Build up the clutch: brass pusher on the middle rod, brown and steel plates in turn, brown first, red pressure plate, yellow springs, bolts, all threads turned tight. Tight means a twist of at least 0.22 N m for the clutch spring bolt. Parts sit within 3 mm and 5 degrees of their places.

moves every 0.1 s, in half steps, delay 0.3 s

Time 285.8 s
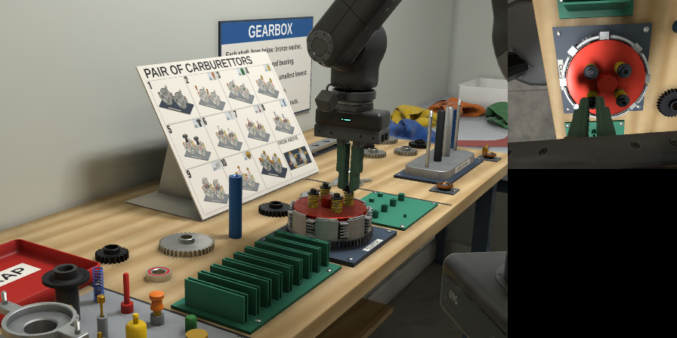C514 R536581517500600500420500561008e563445472

R503500497500620500500
R503500497500620500500
R503500497498620499500
R503500497498620499500
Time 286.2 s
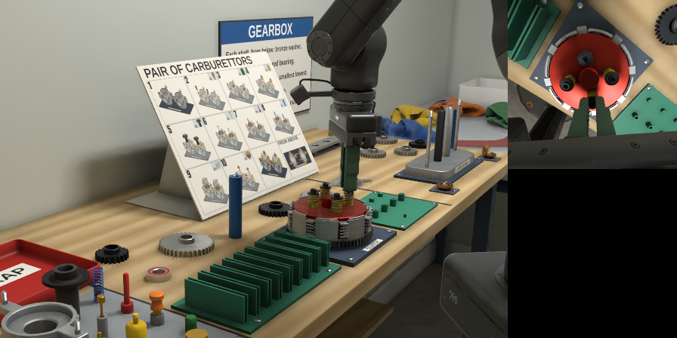C514 R536581517500600500497500600008e563445472

R503500497500620500500
R503500497500620500500
R503500497500620500500
R503500497500620500500
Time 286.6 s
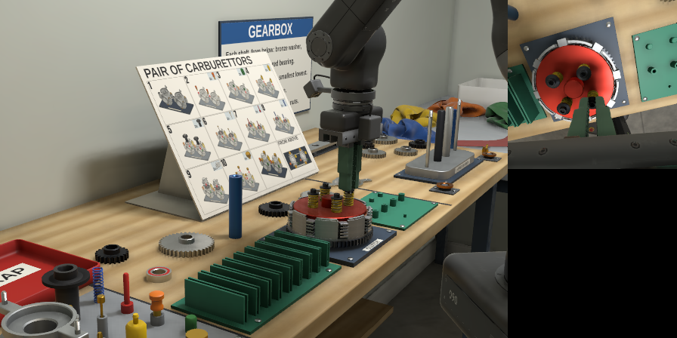C514 R536581517500600500577500564008e563445472

R503500497500618500500
R501500498500618500500
R501500498500620500500
R501500498500620500500
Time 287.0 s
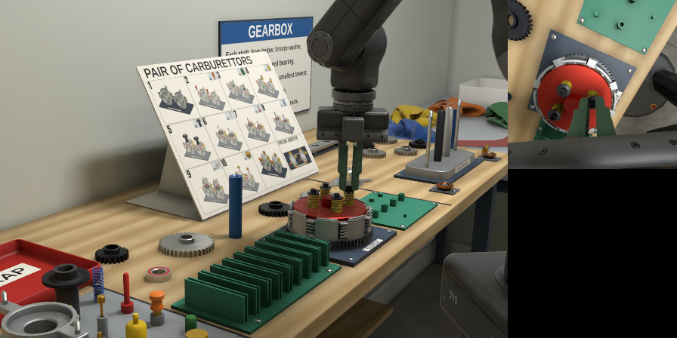C514 R536581517500600500600500491008e563445472

R501500498500620500500
R501500498500620500500
R501500498500620500500
R501500498500610500500
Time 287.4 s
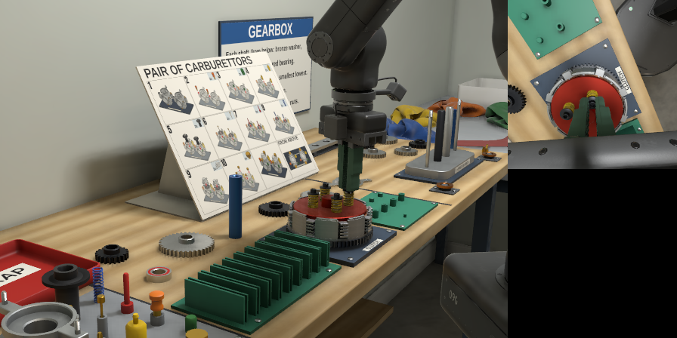C514 R536581517500600500546500411008e562445472

R501500498500570500500
hold
R501500498500504500500
hold
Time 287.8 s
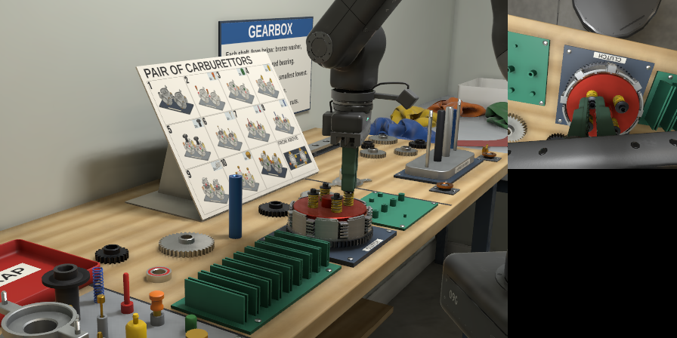C514 R536581517500600500470500405008e562445472

R501500498500500500510
R501500498500500500506
hold
hold
hold
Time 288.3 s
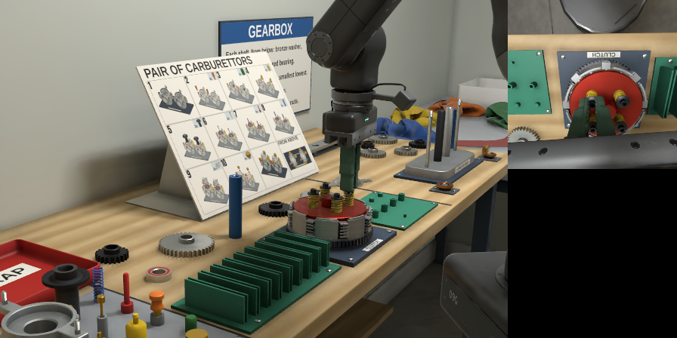C514 R536581517500600500451500413008e562445472

hold
R501498498500492500500
R501498498500450500500
R501498498500406500500
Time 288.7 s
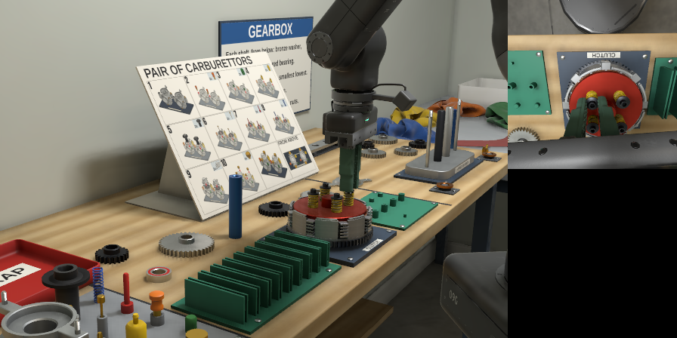C514 R536581516500600500451500413014e562446472

R500500500500384500500
R500500500500380500500
R499500498500380500500
R501498498500382500500
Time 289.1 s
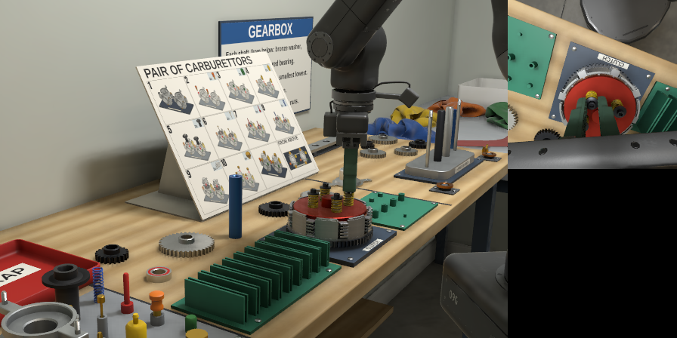C514 R536581516500600500496500400014e562445472

R501498498500382500500
R501498498500380500500
R501500498500380500500
R499500498500380500500
